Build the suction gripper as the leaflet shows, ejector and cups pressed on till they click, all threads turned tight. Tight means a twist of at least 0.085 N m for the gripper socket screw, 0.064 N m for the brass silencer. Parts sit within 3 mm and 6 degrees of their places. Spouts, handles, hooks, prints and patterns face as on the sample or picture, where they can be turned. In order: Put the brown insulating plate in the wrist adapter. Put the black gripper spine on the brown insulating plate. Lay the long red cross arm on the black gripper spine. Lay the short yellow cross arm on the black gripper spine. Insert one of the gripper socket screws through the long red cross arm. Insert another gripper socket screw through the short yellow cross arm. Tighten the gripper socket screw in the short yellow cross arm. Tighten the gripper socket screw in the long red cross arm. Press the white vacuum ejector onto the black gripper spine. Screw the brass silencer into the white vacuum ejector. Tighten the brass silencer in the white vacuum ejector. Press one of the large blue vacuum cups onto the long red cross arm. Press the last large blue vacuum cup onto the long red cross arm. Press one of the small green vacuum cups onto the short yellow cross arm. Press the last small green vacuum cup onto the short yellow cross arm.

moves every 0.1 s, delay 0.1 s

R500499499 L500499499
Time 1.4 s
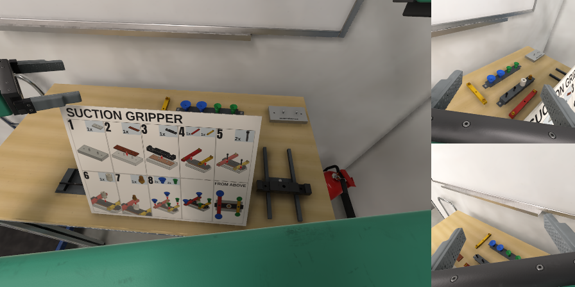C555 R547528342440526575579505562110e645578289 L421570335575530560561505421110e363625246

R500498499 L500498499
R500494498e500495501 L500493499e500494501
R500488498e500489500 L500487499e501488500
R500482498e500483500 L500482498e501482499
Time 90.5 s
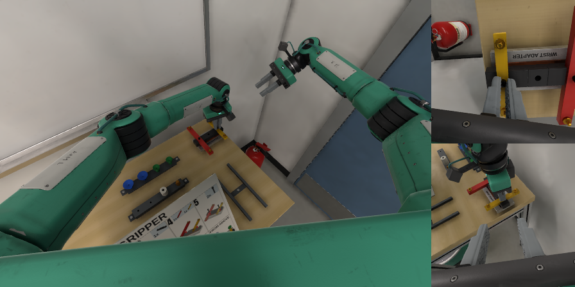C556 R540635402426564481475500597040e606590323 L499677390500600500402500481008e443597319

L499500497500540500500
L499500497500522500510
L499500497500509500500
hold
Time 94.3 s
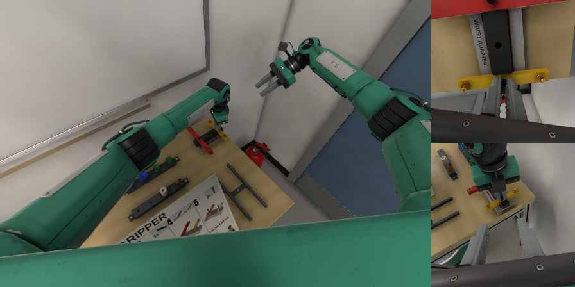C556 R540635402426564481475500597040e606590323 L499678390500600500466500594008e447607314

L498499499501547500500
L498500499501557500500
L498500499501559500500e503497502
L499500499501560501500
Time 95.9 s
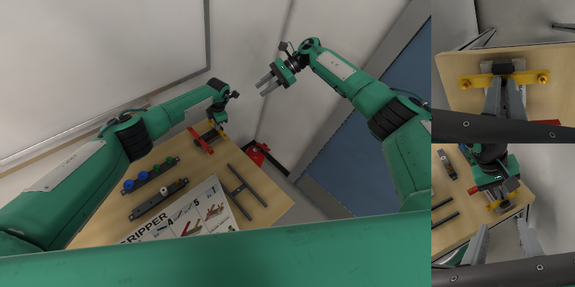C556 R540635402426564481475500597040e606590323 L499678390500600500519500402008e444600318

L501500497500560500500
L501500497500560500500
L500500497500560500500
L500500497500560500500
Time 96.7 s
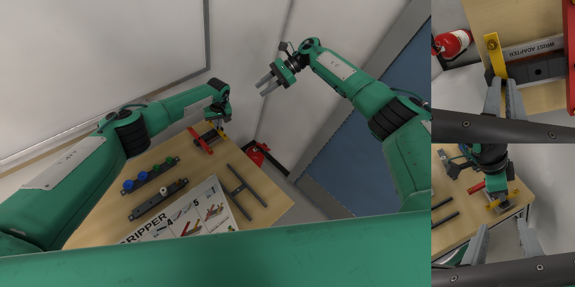C556 R540635402426564481475500597040e606590323 L499678390500600501400500499008e443596319

L498499497500522500510
L498499497500509500500
hold
hold
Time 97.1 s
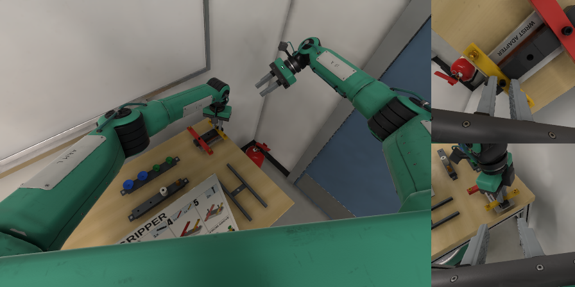C556 R540635402426564481475500597040e606590323 L499678390500600500404500529018e442596319

hold
hold
L499498498500476500500e507504498
L499498498500452500500
L499499498500442500500
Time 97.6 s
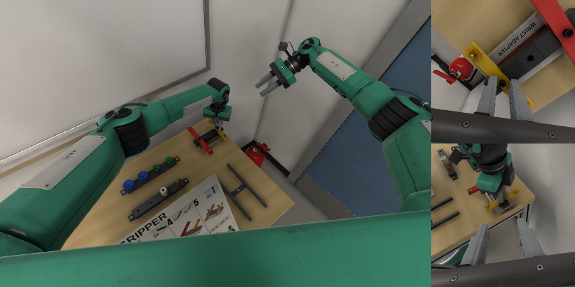C556 R540635402426564481475500597040e606590323 L499677390500600500400500506018e443597319

L499499498500441500500
L499499498500441499500
L499499498500441499500
L499499499500441499500
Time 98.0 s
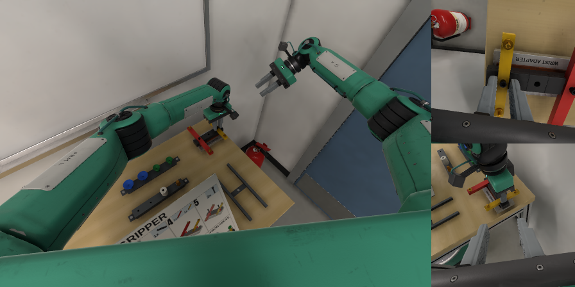C556 R540635402426564481475500597040e606590323 L499678390500600500431500428018e443598318

L500499498500442500500
L499498498500441500500e507506497
L499498498500441500500
L498499498500441500500
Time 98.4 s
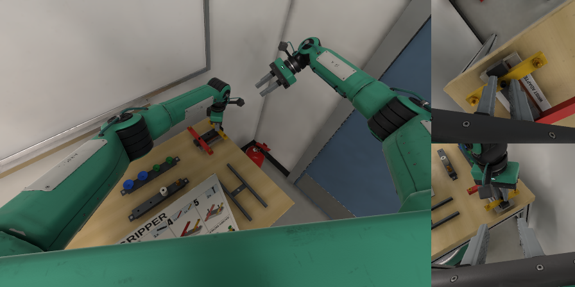C556 R540635402426564481475500597040e606590323 L499677390500600500510500401018e444600317

L499499499501441499500
L499499498501441499500
L499499498500441500500
L499499498500441500500
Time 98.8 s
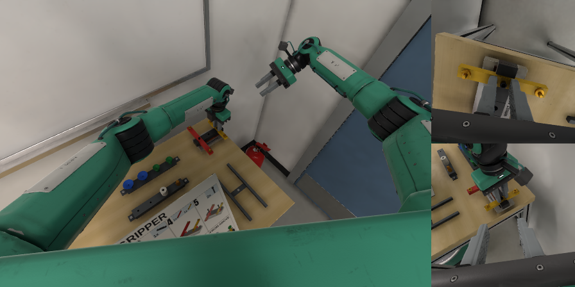C556 R540635402426564481475500597040e606590323 L499677390500600500582500443018e444601317

L500499498500441500500
L499499498500441499500
L499498498500441499500
L498499499500441500500e509504495
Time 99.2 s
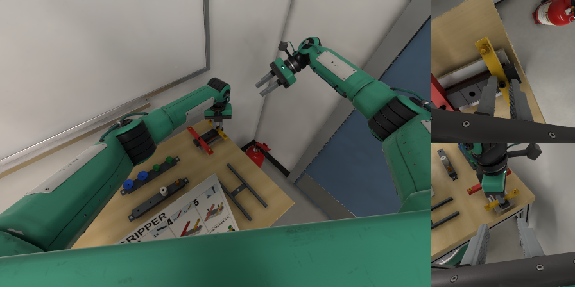C556 R540635402426564481475500597040e606590323 L499678390500600500597500526018e444603316

L500498499500442500500
L500499497500441500500
L499499498500441500500
L499499498500441499500
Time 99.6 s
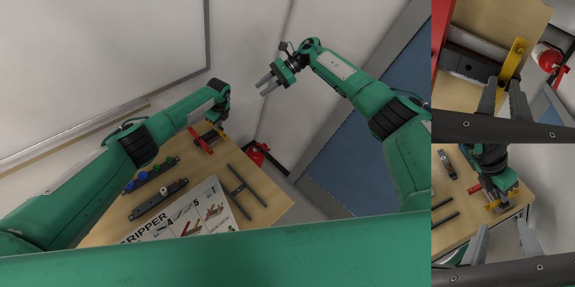C556 R540635402426564481475500597040e606590323 L499678390500600500543500590018e446605315

L499498498500445499500
L499498498500462500500
L499499498500482500482
L499499498500494500500
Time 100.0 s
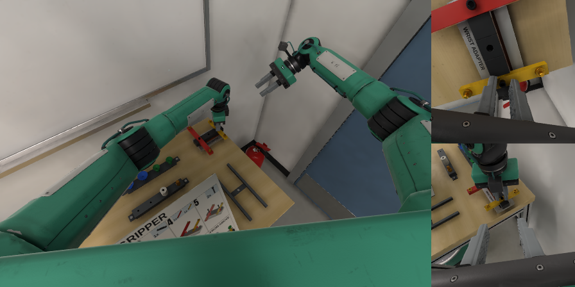C556 R540635402426564481475500597040e606590323 L499678390500600500479500598018e447606314

hold
hold
L499499499500504500500
L499499499500524500500
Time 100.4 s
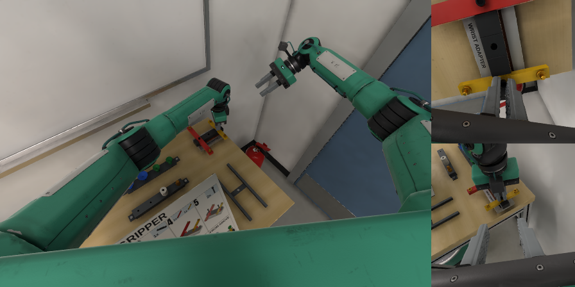C556 R540635402426564481475500597040e606590323 L499678390500600500476500597008e447606314

L499499499501546500500
L499500499501556500500
L499500499501558500500
L499500499501559500500e505497502
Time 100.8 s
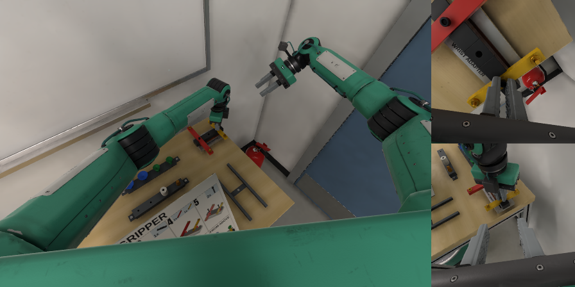C556 R540635403426564481475500597040e606590323 L499678390500600500540500592008e446605315

L499500499501559501500
L499500499501559501500
L499500499500558500500
L499500499500558500500
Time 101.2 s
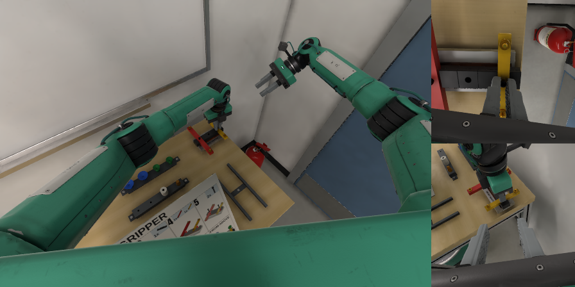C556 R540635403426564481475500597040e606590323 L499678390500600500596500529008e445603316

L500500499501558500500
L500500499501559500500
L500500499501559500500
L500500499500559500500
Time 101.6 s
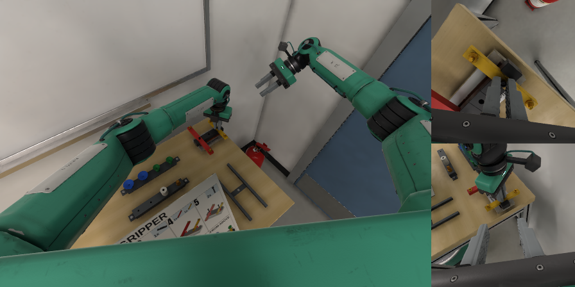C556 R540635403426564481475500597040e606590323 L499678390500600500585500447008e445601317

L500500499500559500500
L500500498501559500500
L500500498501558500500
L501500498500558500500e506498499
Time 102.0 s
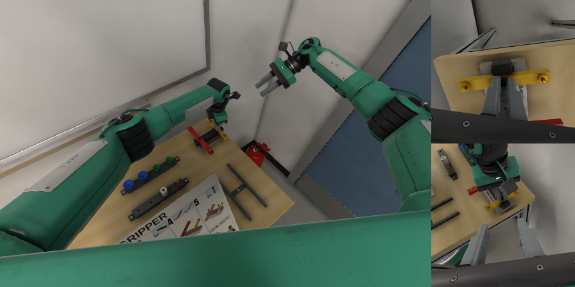C556 R540635402426564481475500597040e606590323 L499678390500600500504500400008e444599318

L501500498500559500500
L501499497500559500500
L500499497500559500500
L500499498500559500500
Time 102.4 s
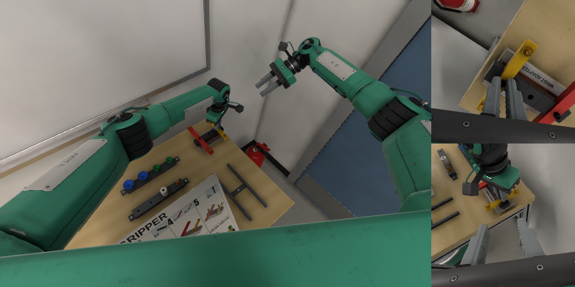C556 R540635402426564481475500597040e606590323 L499678390500600500435500424008e444598318

L499499498500558501500
L499499498500558501500
L499498497500556501500
L498498497500540500500
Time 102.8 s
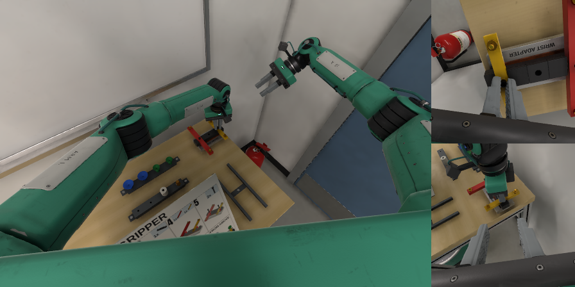C556 R540635402426564481475500597040e606590323 L499678390500600500400500500008e444597319

L498498498500521500510
L498498498500508500500
hold
hold
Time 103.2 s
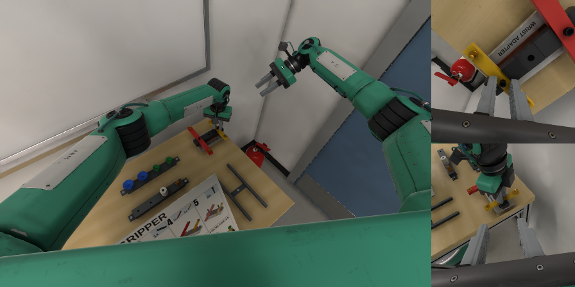C556 R540635402426564481475500597040e606590323 L499678390500600500404500529018e443596319

hold
hold
L499499499500477500500
L499499498500453500500e507506497
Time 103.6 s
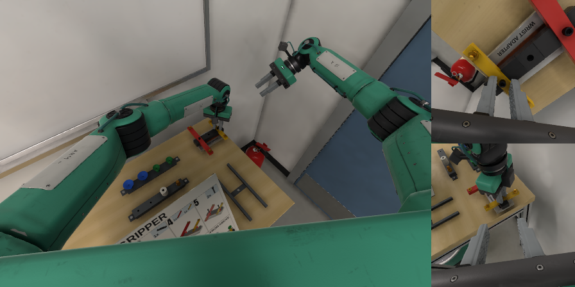C556 R540635402426564481475500597040e606590323 L499678390500600500400500507018e444596319

L499499498500442500500
L498499498500442500500
L499498498500442499500
L499499498501441499500
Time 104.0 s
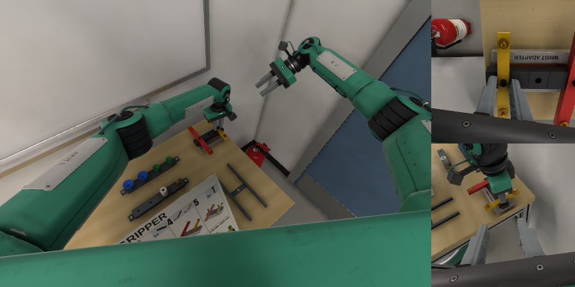C556 R540635402426564481475500597040e606590323 L499678390500600500422500437018e444598318

L499499498500442500500
L499498498500442500500
L500498498500442499500
L499499498500442499500
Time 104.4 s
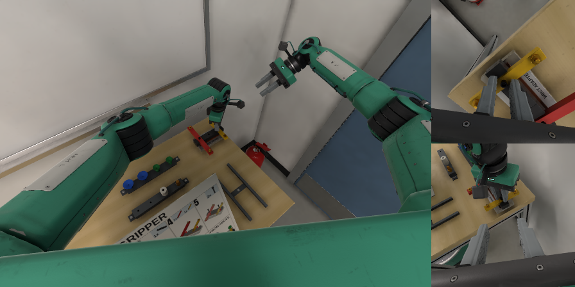C556 R540635402426564481475500597040e606590323 L499678390500600500497500400018e444599318

L499499498500442500500e508505496
L499499498500441500500
L499499498500441500500
L499498499501442500500
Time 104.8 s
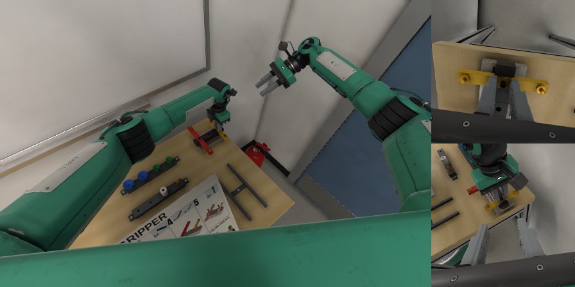C556 R540635402426564481475500597040e606590323 L499678390500600500574500433018e445601317

L499498498500442499500
L499499498500442499500
L499499498500442500500
L500499498500442500500
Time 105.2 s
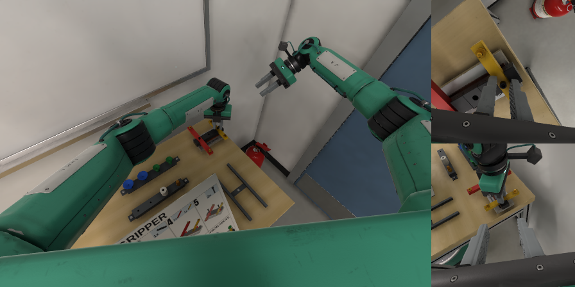C556 R540635402426564481475500597040e606590323 L499678390500600500598500521018e445603316

L499498498500441500500e509505496
L499498498500441499500
L499499498500442499500
L499499498500442500500
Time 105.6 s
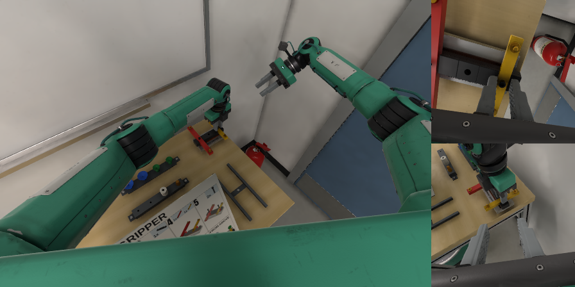C556 R540635402426564481475500597040e606590323 L499678390500600500547500588018e446605315

L500498498500442500500
L500498498500445500500
L499499498500463499500
L498499498500482500482
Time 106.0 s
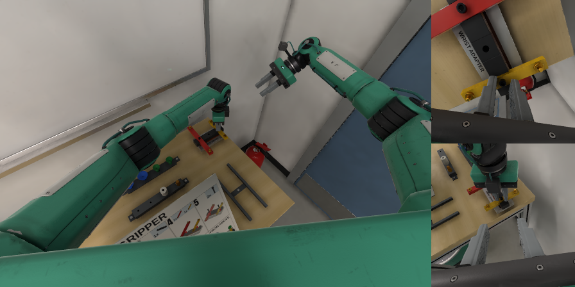C556 R540635402426564481475500597040e606590323 L500678390500600500487500599018e447607314

L498499498500494500500
hold
hold
L499498498500504500500
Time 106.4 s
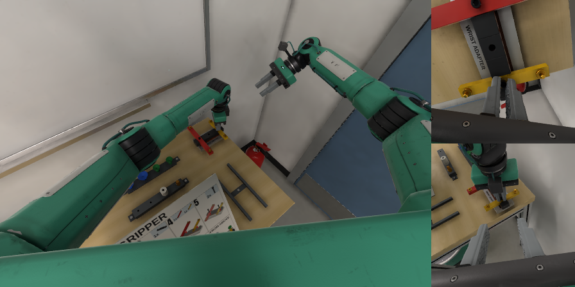C556 R540635402426564481475500597040e606590323 L499678390500600500482500598008e447607314

L499499498500524500500
L499499498500546500500
L499499499501557500500
L499500499501560500500
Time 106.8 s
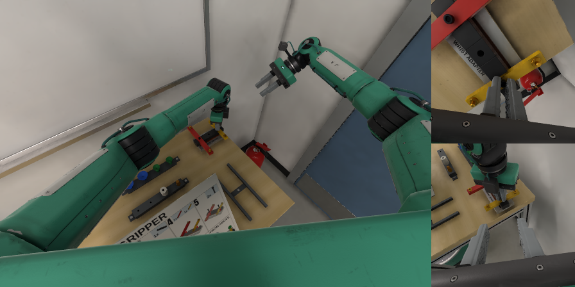C556 R540635402426564481475500597040e606590323 L499678390500600500537500593008e446605315

L499500499500560500500
L499500499500560501500
L499500499501560501500
L499500499501560500500e504498500
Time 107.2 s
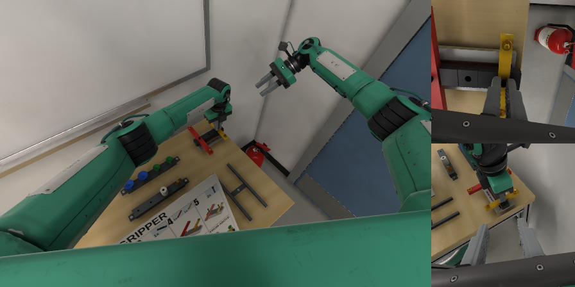C556 R540635403426564481475500597040e606590323 L499678390499600500595501531008e445603316

L499500499501559500500
L500500499500559500500
L500500499500560500500
L500500499500560500500
